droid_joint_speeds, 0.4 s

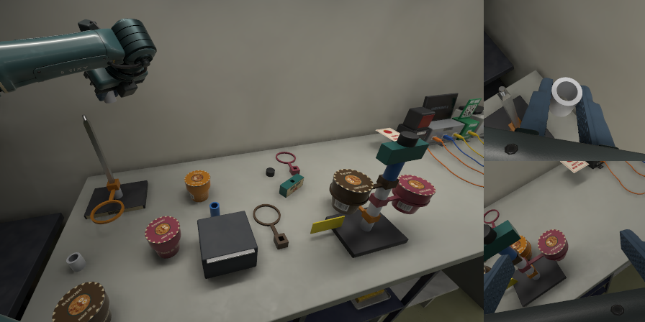R joints 125 85 -95 124 -103 68 37, 474 -351 1202, 82 6 -57, 8 -100 0, 110. L joints 118 51 -110 83 -127 100 93, 567 481 1168, 29 76 -59, 94 -35 1, 25. Torso joints 397. Base. Head 14 34. Camera 115 22 1343, 80 20 -57, 25 -97 0

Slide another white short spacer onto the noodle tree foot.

[0.00, 0.00, 0.00, 0.00, 0.00, 0.00, 0.00, 0.00, 0.07, 0.21, -0.01, 0.25, -0.05, 0.07, -0.01, 1.00, 0.000, 0.000, 0.000, 0.000, 0.00, 0.00]
